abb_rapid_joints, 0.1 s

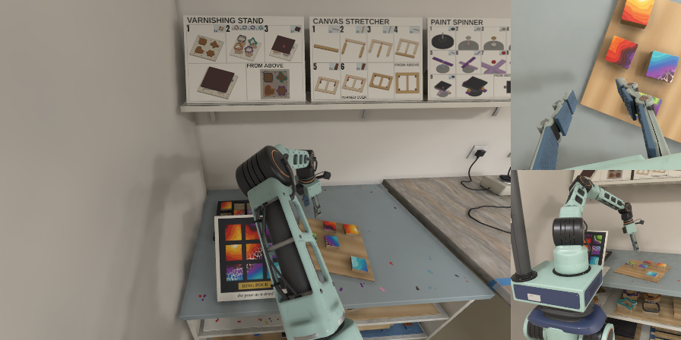R joints -19 59 -51 77 34 52 42, 642 -186 981, 9 -29 -95, -96 -29 0, 68. Torso joints 426. Base. Camera 10 127 1585, 85 -8 -52, -9 -100 0
MoveAbsJ [-18.5,58.8,-51.2,77.0,34.1,52.3,41.9], vmax, fine, tool0;
g_MoveTo 67.8;
Set_torso [425.7];
Set_base [0.0,0.0,0.0];

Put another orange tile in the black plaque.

MoveAbsJ [-14.5,60.7,-53.9,76.2,36.1,54.6,46.0], vmax, fine, tool0;
Set_torso [427.2];
Set_base [-0.1,-0.2,0.0];
